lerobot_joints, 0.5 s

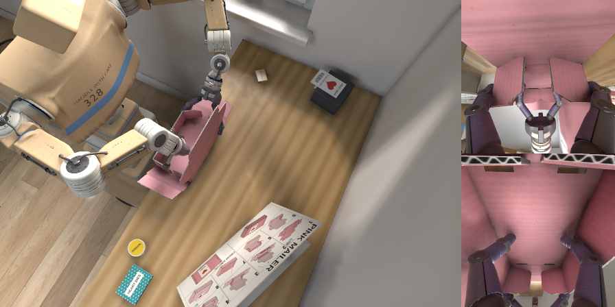R joints 107 11 -106 89 -59 17 -6, 414 -38 19, 0 30 -95, -100 2 1, 76, tips 0 -46 146, 0 47 146. L joints 102 38 -114 102 -25 22 -17, 415 69 38, 0 -75 -66, 100 -1 1, 126, tips 0 85 137, 0 -78 143. Torso joints 417. Base. Camera 755 -367 1152, -15 32 -93, 89 45 1
{"right_j1.pos": 107.1, "right_j2.pos": 10.8, "right_j3.pos": -105.7, "right_j4.pos": 89.4, "right_j5.pos": -59.4, "right_j6.pos": 17.1, "right_j7.pos": -5.6, "right_grip.pos": 60, "right_thumb_x.pos": 0.0, "right_thumb_y.pos": -46.3, "right_thumb_z.pos": 145.8, "right_index_x.pos": 0.0, "right_index_y.pos": 46.5, "right_index_z.pos": 146.5, "left_j1.pos": 101.9, "left_j2.pos": 38.3, "left_j3.pos": -113.9, "left_j4.pos": 102.0, "left_j5.pos": -24.6, "left_j6.pos": 22.5, "left_j7.pos": -16.9, "left_grip.pos": 100, "left_thumb_x.pos": 0.0, "left_thumb_y.pos": 85.0, "left_thumb_z.pos": 137.4, "left_index_x.pos": 0.0, "left_index_y.pos": -77.7, "left_index_z.pos": 142.8, "t1.pos": 417.2, "forward.pos": 0.0, "left.pos": 0.0, "turn_left.pos": 0.0}

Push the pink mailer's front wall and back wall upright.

{"right_j1.pos": 106.1, "right_j2.pos": 10.7, "right_j3.pos": -106.2, "right_j4.pos": 90.4, "right_j5.pos": -58.8, "right_j6.pos": 14.9, "right_j7.pos": -5.3, "right_grip.pos": 67, "right_thumb_x.pos": 0.0, "right_thumb_y.pos": -49.4, "right_thumb_z.pos": 145.8, "right_index_x.pos": 0.0, "right_index_y.pos": 51.8, "right_index_z.pos": 148.4, "left_j1.pos": 102.4, "left_j2.pos": 38.4, "left_j3.pos": -113.8, "left_j4.pos": 101.5, "left_j5.pos": -25.0, "left_j6.pos": 23.2, "left_j7.pos": -16.6, "left_grip.pos": 100, "left_thumb_x.pos": 0.0, "left_thumb_y.pos": 66.7, "left_thumb_z.pos": 147.0, "left_index_x.pos": 0.0, "left_index_y.pos": -46.5, "left_index_z.pos": 151.8, "t1.pos": 416.7, "forward.pos": 0.1, "left.pos": 0.1, "turn_left.pos": 0.0}
